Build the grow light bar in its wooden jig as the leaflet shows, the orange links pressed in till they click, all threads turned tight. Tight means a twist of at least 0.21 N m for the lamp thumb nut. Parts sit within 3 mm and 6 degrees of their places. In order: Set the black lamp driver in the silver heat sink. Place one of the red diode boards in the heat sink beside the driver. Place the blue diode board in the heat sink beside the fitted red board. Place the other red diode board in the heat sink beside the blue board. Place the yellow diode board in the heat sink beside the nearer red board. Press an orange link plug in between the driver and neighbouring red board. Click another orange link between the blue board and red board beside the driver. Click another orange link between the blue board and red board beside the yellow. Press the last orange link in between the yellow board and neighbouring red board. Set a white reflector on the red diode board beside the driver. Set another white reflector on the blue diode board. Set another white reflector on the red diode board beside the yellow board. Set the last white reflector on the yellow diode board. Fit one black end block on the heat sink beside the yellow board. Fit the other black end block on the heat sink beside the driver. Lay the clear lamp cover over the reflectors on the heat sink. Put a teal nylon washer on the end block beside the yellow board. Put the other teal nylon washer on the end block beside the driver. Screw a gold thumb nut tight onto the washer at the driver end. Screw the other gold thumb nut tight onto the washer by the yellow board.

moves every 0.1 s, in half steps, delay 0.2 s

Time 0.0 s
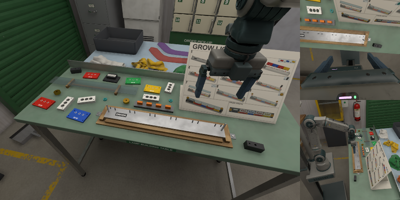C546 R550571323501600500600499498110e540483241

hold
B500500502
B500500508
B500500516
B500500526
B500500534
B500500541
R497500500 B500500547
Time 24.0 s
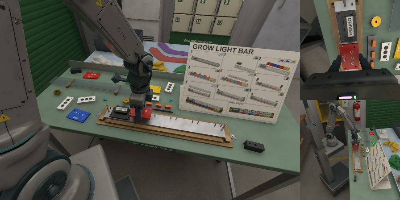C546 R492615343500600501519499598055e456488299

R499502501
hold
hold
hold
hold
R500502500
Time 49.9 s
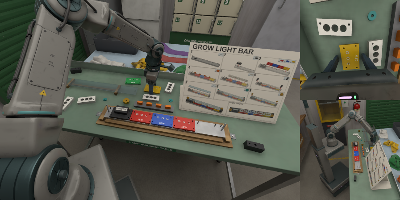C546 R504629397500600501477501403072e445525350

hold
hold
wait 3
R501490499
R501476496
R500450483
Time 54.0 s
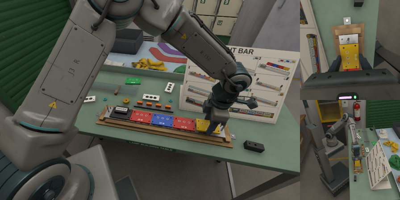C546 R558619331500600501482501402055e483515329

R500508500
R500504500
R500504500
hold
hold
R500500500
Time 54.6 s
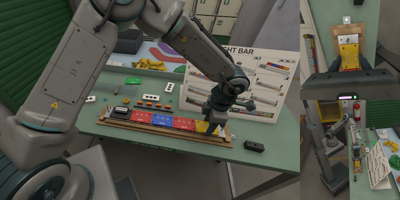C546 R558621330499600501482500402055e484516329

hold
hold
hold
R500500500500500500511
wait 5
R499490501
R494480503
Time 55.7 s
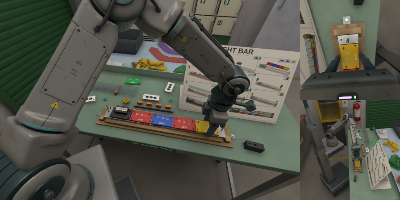C546 R558621330499600501482501402066e484516329

R480472511
R463468523
R438474539
R415486551500500500462
R399494560
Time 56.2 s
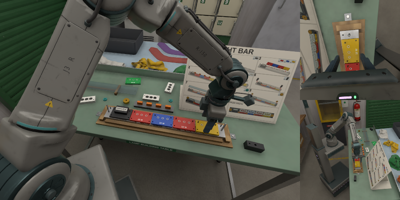C546 R554615333500600501482501402066e479512328

R394498563
R389500565
R391500566
R392500565
R398502562
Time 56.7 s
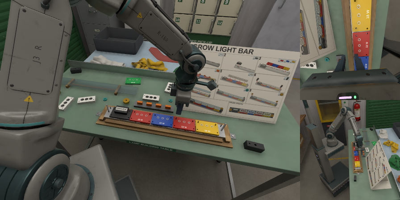C546 R528614348500600501482501402028e459504329

R414512552e441502508
R433522541e456510515
R456524527e477510514
R479520513e493508510
R493514504500500500500e499506507
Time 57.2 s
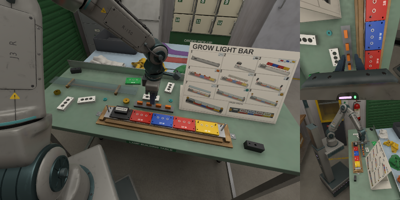C546 R503616363500600501482501402028e442503330

R499508501e501502504
hold
hold
hold
hold
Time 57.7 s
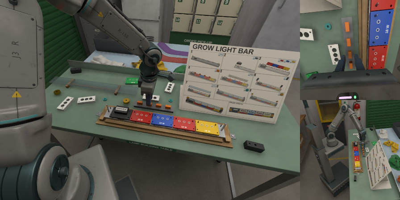C546 R500619364500600501482501402028e441504331

R500502500
R500504500
R500512500500498500500
R500518500
R500520500
R501520501
R500514500
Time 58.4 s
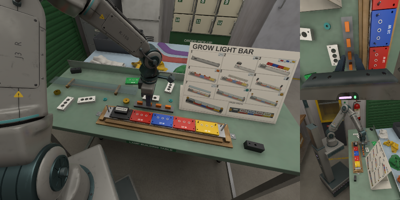C546 R500622364500600500483500402028e442505333

R500508500
hold
hold
R500500500499498501472
hold
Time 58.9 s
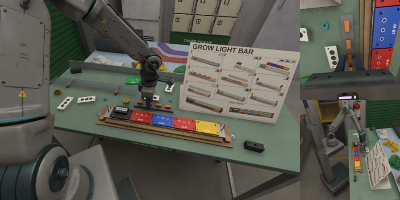C546 R500625364500600501483501402028e443507334

R500500500500500500500
hold
hold
hold
R500490500
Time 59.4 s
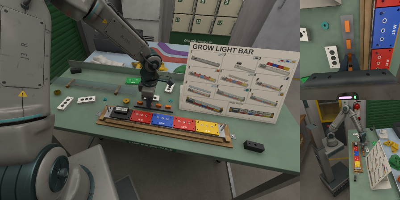C546 R500625364499600500483500401011e443507334

R499478499
R492458491
R482442479
R463444457
R446458438500502500500
R435476426
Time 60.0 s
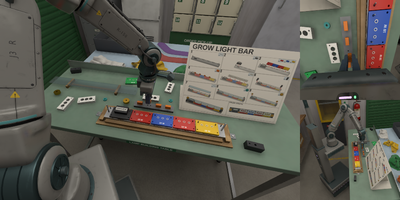C546 R498617362500600500483500401011e440502328

R434492422499502501500
R445510436
R461522455
R477524474
R490520487
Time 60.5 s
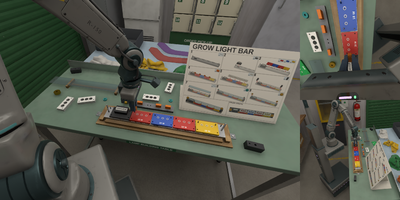C546 R483612344499600501482501402011e434490307

R499512496
R500506500
R500502500
hold
hold
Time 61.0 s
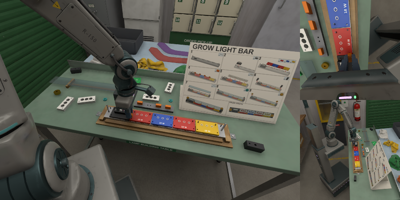C546 R480616341499600500482500402011e434490307

hold
R501504501
R501508501
R501510501
R500510500
R500510500
R500512500
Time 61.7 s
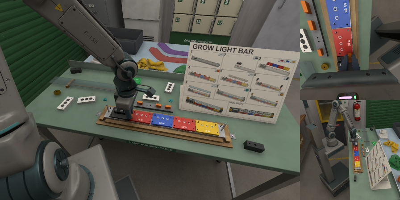C546 R480618341499600500482500402011e435491309

R500512500
R501512501
R501500501
hold
hold
